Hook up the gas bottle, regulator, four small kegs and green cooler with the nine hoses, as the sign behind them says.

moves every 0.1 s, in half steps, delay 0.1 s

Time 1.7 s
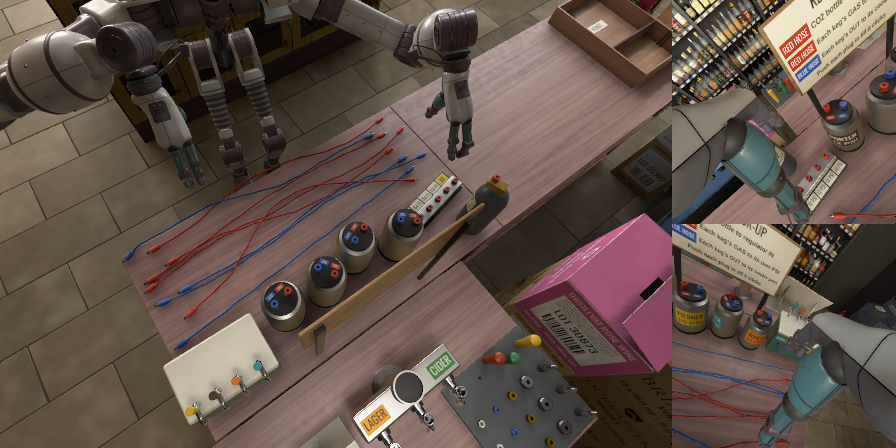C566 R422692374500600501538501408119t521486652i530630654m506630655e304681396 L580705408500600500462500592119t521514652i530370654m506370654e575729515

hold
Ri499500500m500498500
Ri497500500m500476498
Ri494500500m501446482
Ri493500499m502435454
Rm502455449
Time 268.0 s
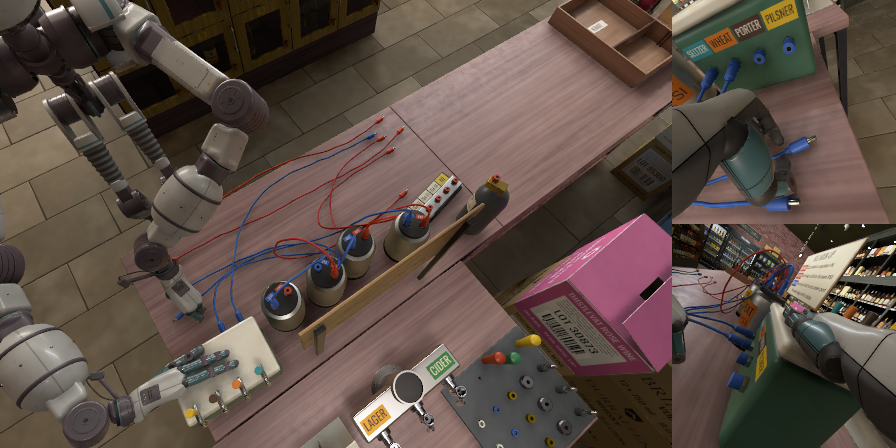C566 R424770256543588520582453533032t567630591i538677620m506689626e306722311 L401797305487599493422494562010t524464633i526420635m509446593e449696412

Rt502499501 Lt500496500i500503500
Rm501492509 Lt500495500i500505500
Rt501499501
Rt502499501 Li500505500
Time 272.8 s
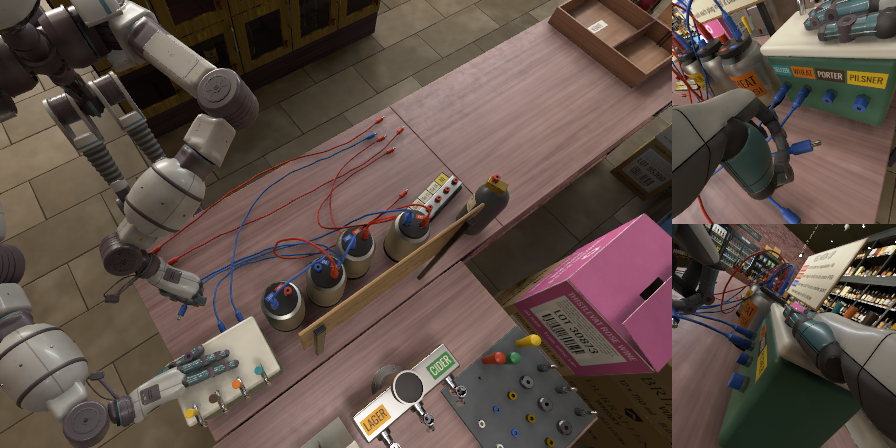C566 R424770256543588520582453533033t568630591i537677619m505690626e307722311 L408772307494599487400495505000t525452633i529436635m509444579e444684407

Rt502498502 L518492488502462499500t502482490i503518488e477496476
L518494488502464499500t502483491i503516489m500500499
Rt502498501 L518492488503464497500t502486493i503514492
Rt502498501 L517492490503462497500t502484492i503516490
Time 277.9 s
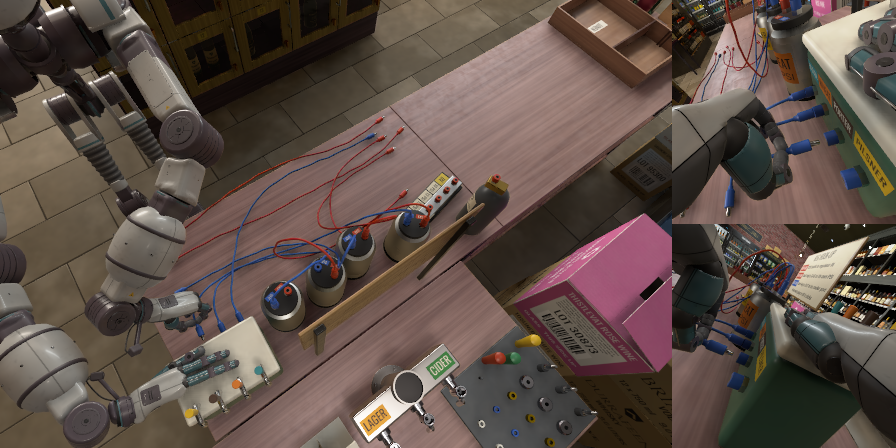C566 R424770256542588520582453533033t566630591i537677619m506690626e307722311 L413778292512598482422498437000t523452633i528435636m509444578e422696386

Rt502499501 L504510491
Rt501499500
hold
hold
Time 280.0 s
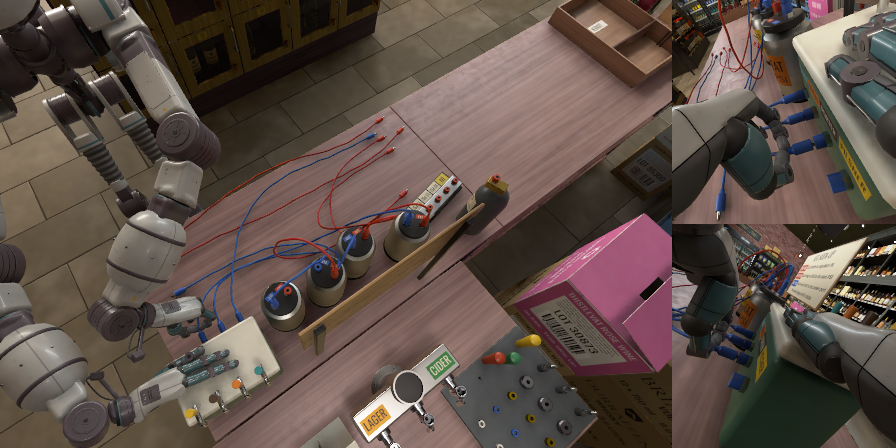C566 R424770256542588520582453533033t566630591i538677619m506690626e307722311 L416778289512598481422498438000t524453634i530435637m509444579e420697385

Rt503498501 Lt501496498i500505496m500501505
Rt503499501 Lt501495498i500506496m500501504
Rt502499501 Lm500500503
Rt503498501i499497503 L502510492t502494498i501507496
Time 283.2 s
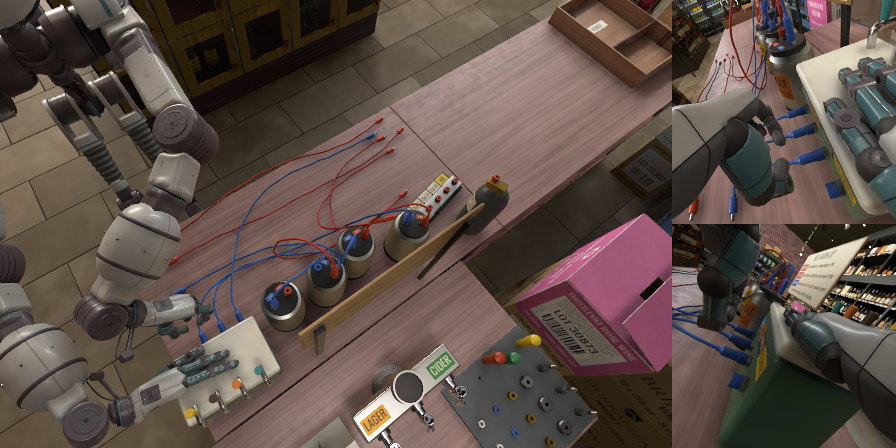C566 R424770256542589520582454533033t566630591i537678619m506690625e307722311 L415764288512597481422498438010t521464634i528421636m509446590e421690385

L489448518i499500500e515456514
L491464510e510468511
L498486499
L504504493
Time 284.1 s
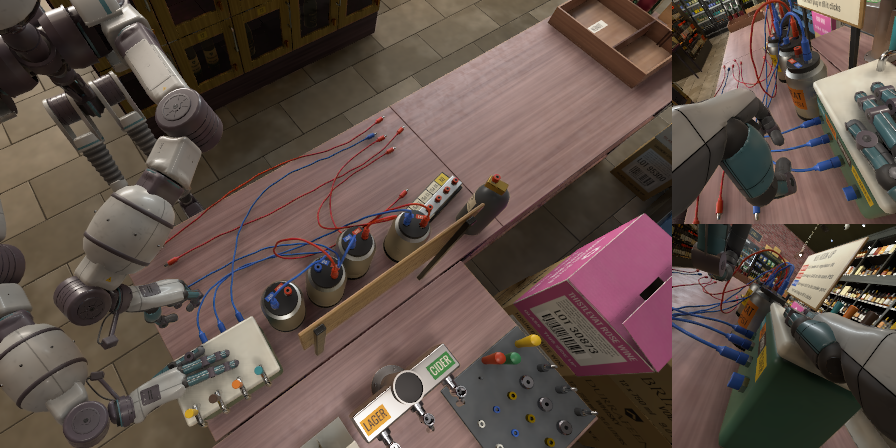C566 R424770256542588520582453533033t566630591i537677619m506690626e307722311 L412752293512598482422498438010t524464633i526420636m509446593e425682389

Rt502499501 L500510506502514501500
L499512512502522501500
Ri501497503 L498512514502528501500
Rt500499501i501498502 L500514516504534501500
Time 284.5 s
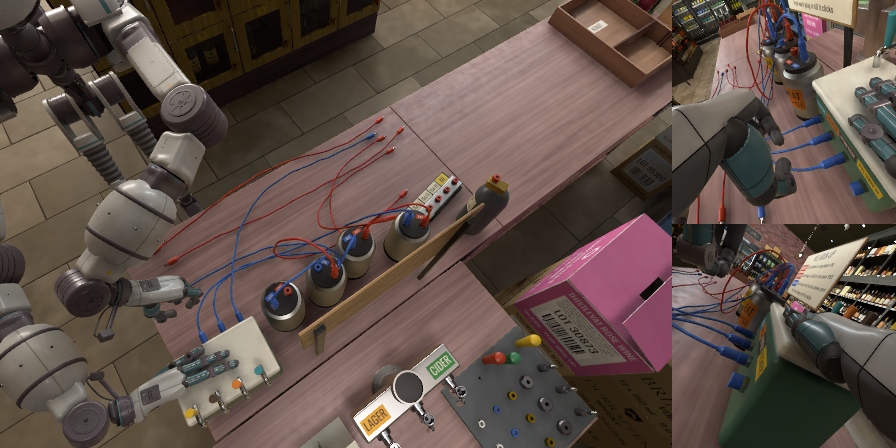C566 R424770256542588520582453533033t567630591i537677620m506690626e306722311 L411752296510598481416498446010t524464633i526420636m509446593e428680392

Rt500499501i501497503 L498514514504538501500e536484536
L498514514504540501500e535480538
Rt500500501m500491509 L498514514502538501500e534480538
L498516516502538501500
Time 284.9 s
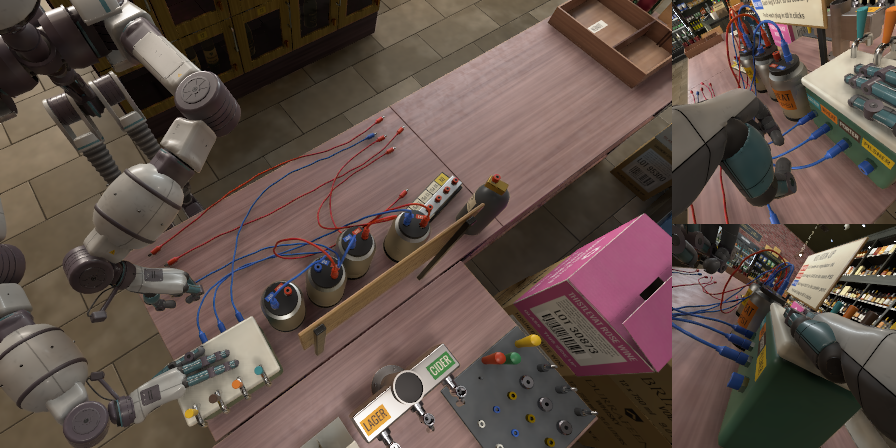C566 R424770255542588520582453533033t566630591i538677619m507690626e307722311 L410753302505598481404500473010t524464633i526420636m509446593e437676401

Ri500497503 L498514516504538501500
Rt501498501 L498514514504538501500
Rt501498501 L498516514504538501500
Rt503498501 L498516514504538501500e531490541
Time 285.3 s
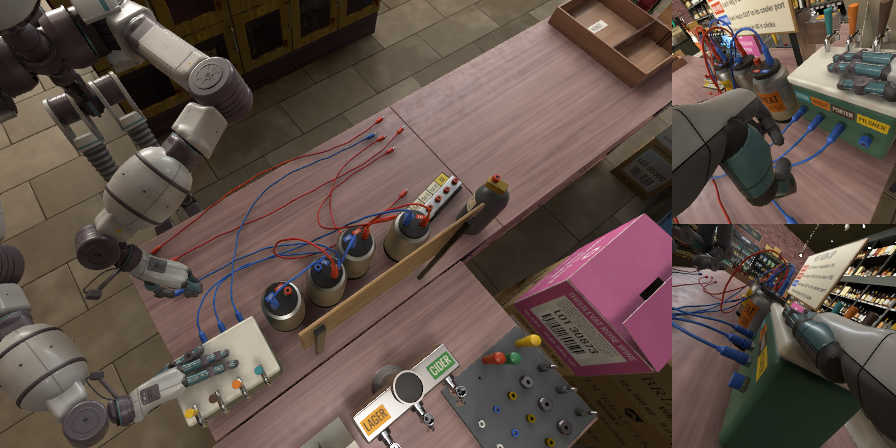C566 R424770256543588520582453533033t567630591i537677619m505689626e306722311 L408754306501598481400500497010t524464633i526420636m509446593e443675407

Rt502500500m501491509 L498516514502538501500e529490541
Rt501500500 L498514514502538501500e530494543
L498514516504538501500e530494545
Rt502499501 L498514514504538501500
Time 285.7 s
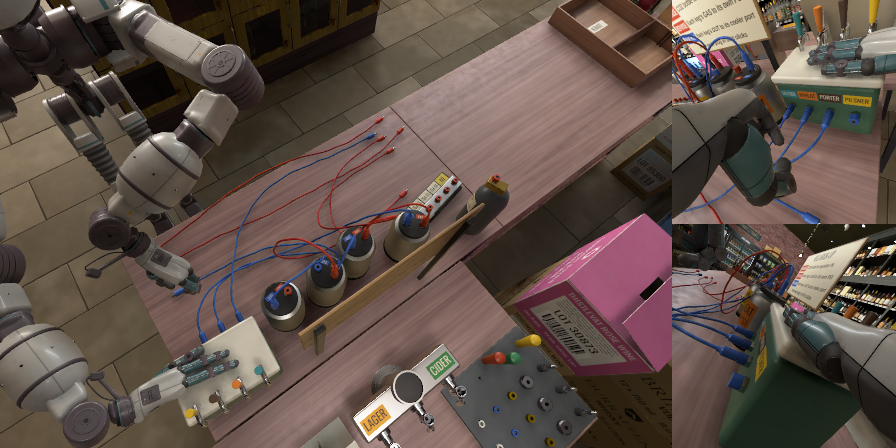C566 R424770256542588520582453533032t567630591i538677619m506689626e307722311 L406756312496599483404501528010t524464633i526420636m509446593e450673418

Rt501499501 L498514514502538501500
Rt501498501 L498516514502538501500
Rt502498501i500497504 L498514514502538501500e525498546
L498516514504538501500e522496543
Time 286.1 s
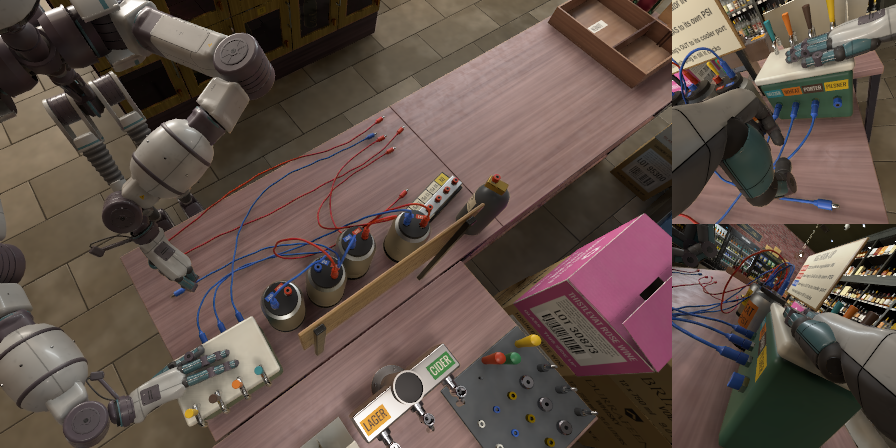C566 R424770255542588520582453533032t565630591i538677619m507689626e307722311 L405757317493599486415502553010t524464633i526420636m509446593e456673427

Rt504498501 L498514514504538501500e523500545
Rm500492509 L496514514502538501500e523506545
Rt503499501 L499522512502534501500e520508540
Rt502499501 L499538510504528501500e517516529
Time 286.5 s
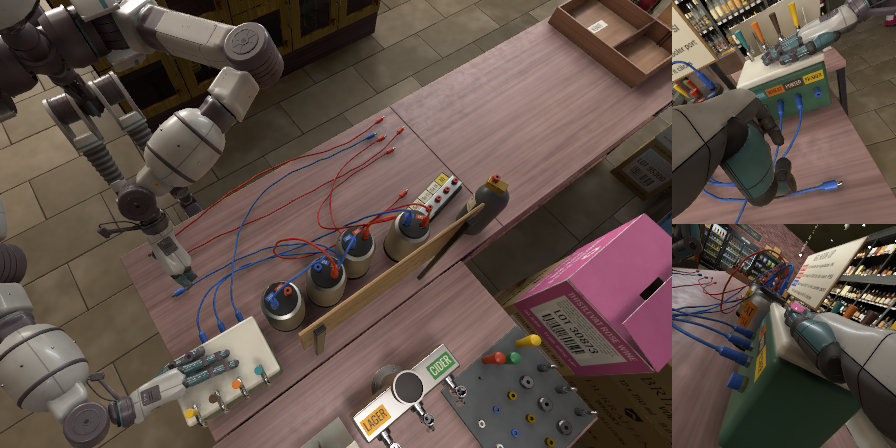C566 R424770255542588520582453533033t565630591i538677620m507690626e308721311 L404758321491599490431501572010t524464633i526420636m509446593e459673434

Ri499497503 L501558502504520501500e512526516
Ri499497503 L503570497501512502500e507534504
L503580495501506502500e503540495
L504574493e502540492
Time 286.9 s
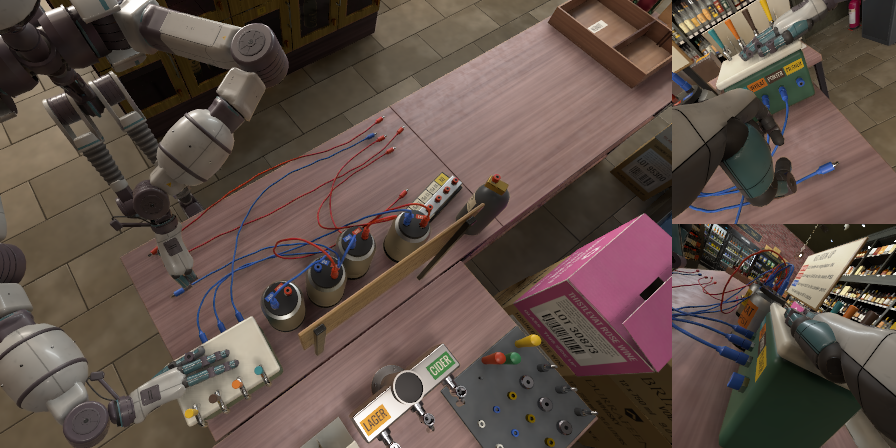C566 R424770256542588520582453533033t565630591i538677619m506690626e307722311 L402769324489599493444500583010t524464633i526420636m509446593e462680436

L504558493e502532494
Rt502499500m500491509 L504540493e501520496
L504522491
hold
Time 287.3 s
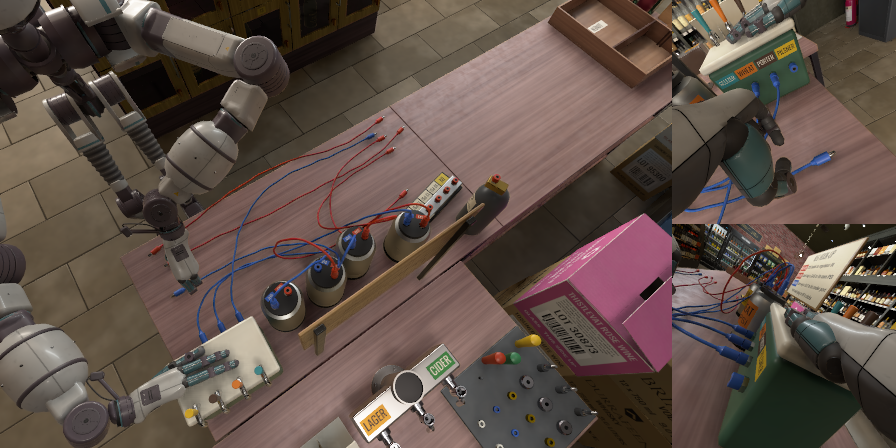C566 R424770255542588520582453533032t565630591i538677619m506690626e307722311 L403778324489599493444500583010t524464633i526420636m509446593e462684435

L504506491500500500500
hold
Rt503499501
hold
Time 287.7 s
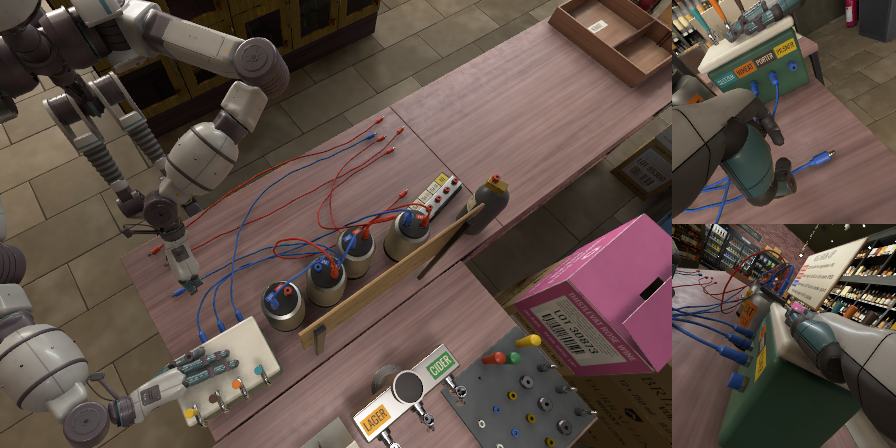C566 R424770256542588520582453533032t564631591i538677619m506689626e307722311 L403779324489599492444500583010t524464633i526420636m509446593e462684435

hold
Ri499498503
L504506493
Rt502498501
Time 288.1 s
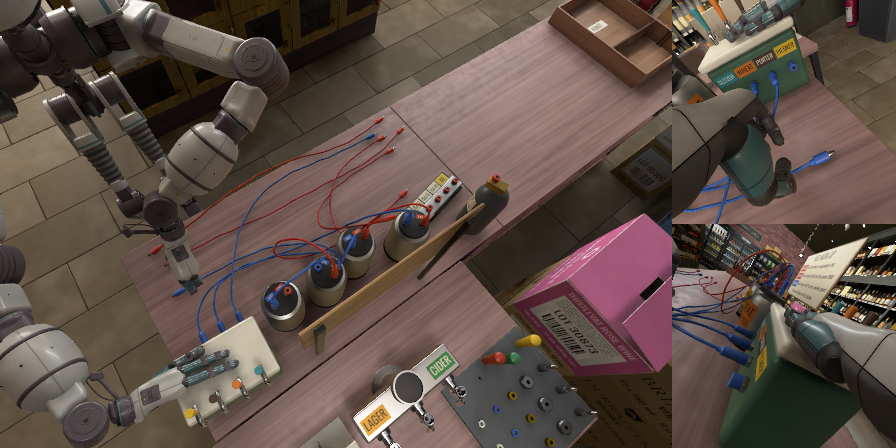C566 R424770256542588520582453534032t566631591i537677619m506689626e307722311 L403779324489599492444500583010t524464633i526420636m509446593e462684435

Ri500498502
hold
Rt503499501
Rt503499501i499498503 L504512491
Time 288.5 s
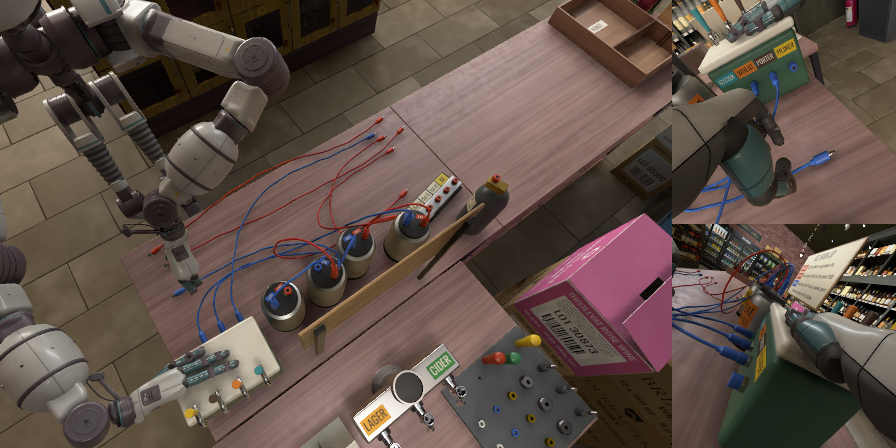C566 R424770255542588520582453534032t564630591i538677619m506689626e307722311 L403779324489599492444500583010t524464633i526420636m509446593e462684435

L501518490
Ri500498502 L497530487
Ri500495505 L494544484
Ri500496504m501492509 L492554483e490528477
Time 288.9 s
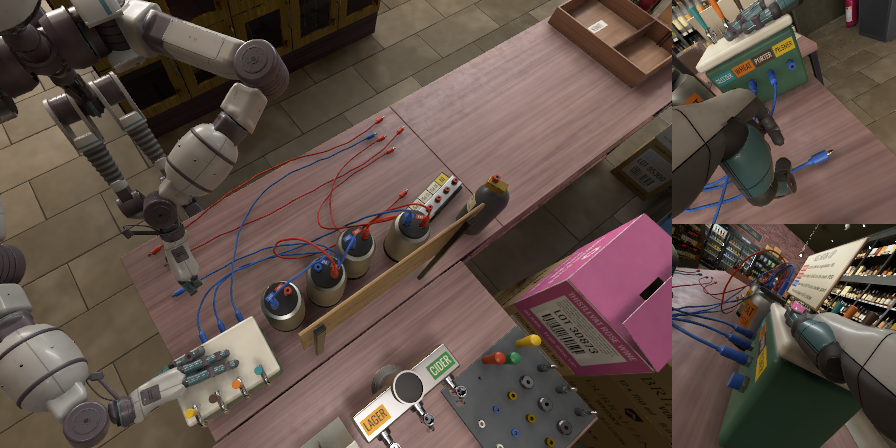C566 R424770256542588520582453533032t565631591i537678619m506690626e307722311 L402782323489599492444500583010t524464633i526420636m509446593e461688433

Ri500498502 L490560481e488530474
L492558483499500502500e489534479
Rt502499501 L495556488e493532486
Ri500497503 L501542488
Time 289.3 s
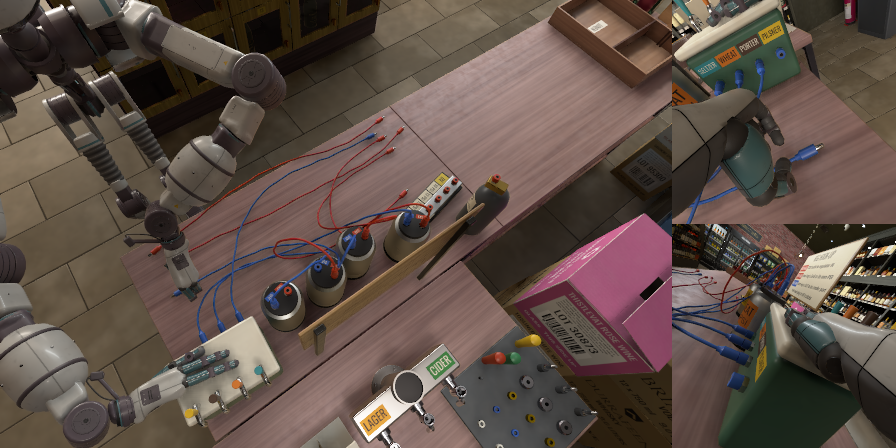C566 R424770256542588520582453533033t565631591i537678619m506690626e307722311 L399791322489599492444500583010t524464633i526420636m509446593e459692430

L503534490
Rt502499500 L502526492
L504518493
Rm501491509 L506514493
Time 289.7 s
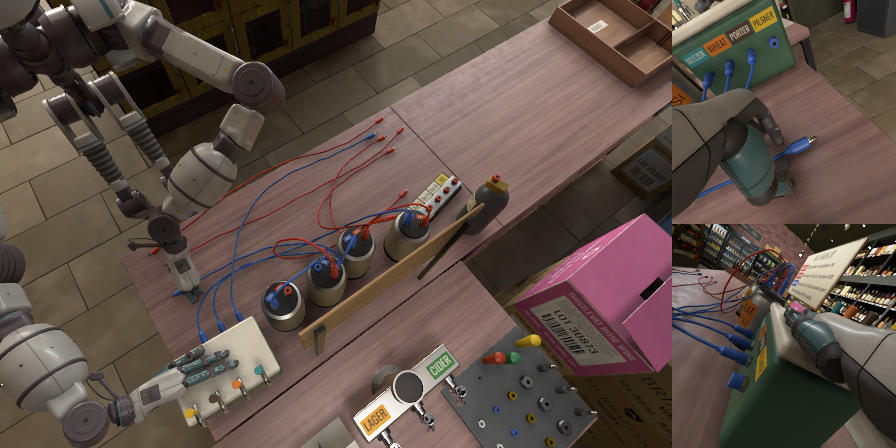C566 R424770256542588520582453533033t565630591i537677619m506690626e307722311 L398797321489599492444500583010t524464633i526420636m509446593e459696428

hold
L504510493
L504510493
Rt502499501
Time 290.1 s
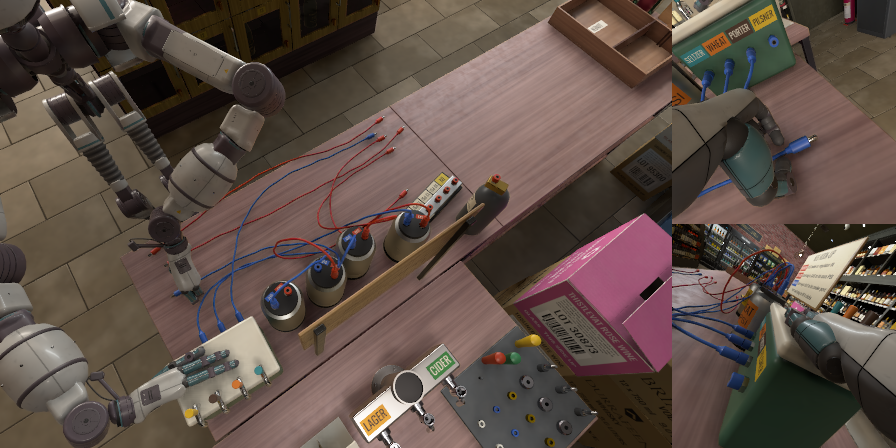C566 R424770256542588520582453533032t565631591i538677619m507690626e307722311 L399797321489599492444500583010t524464633i526420635m509446593e459697428

Lt500497501i500504500
Lt500496500i500505500
Li500505500
Lt500497500i501505500
Ri500497504 Li501505500
